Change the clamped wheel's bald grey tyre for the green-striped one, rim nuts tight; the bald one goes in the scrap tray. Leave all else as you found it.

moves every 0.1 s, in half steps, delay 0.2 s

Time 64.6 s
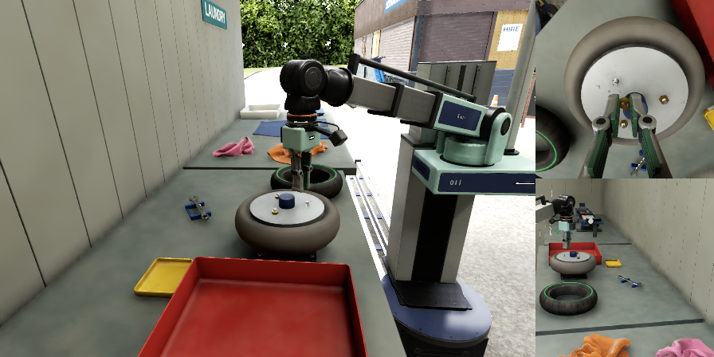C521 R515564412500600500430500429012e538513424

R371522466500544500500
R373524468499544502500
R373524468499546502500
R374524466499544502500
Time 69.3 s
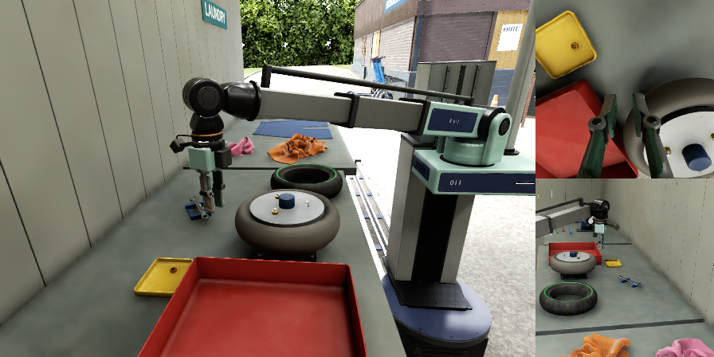C521 R470570405499600500558500581019e493518416

R594478557501634498500
R598478559501634498500
R601478561500632500500
R596486558500618500500
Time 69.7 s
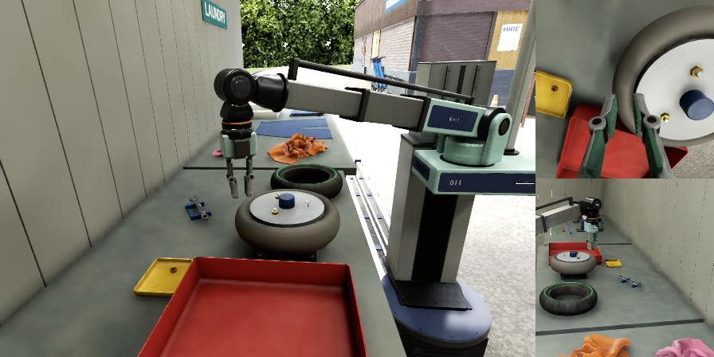C521 R485567414500600500598500519019e507515424

R583502549500598500500
R555530533500564500500
R530554517500534500500
R510562507
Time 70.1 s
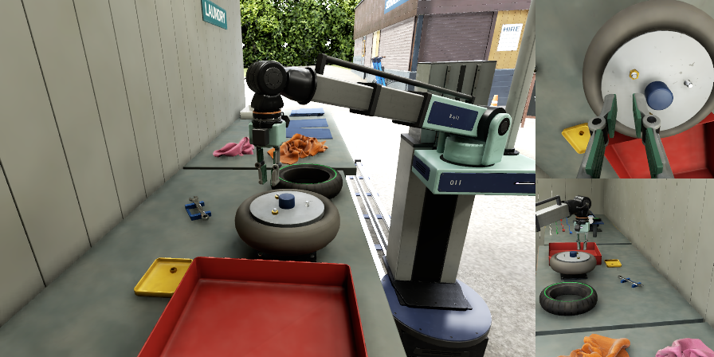C521 R501564423500600500588500453019e523513434

R503556502
R500534500
R500518500
hold
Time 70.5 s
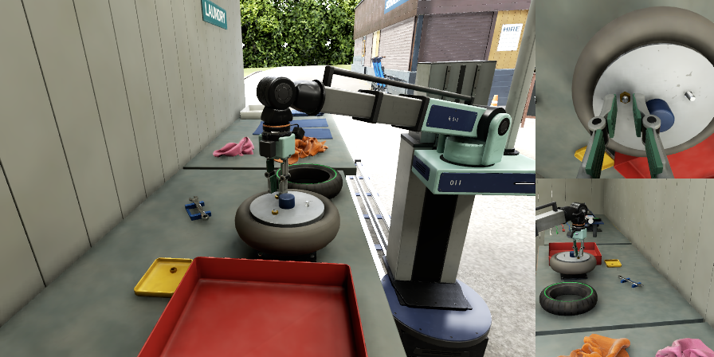C521 R504573426500600500580500440019e527521436

hold
hold
R500500500500500500481
hold
hold
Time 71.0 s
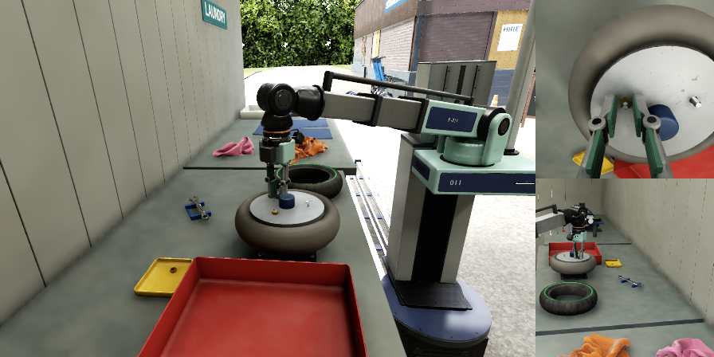C521 R504575426500600500580500440019e527523436

hold
R500498500500494500500
R500498500500456500500
R500498500500414500500
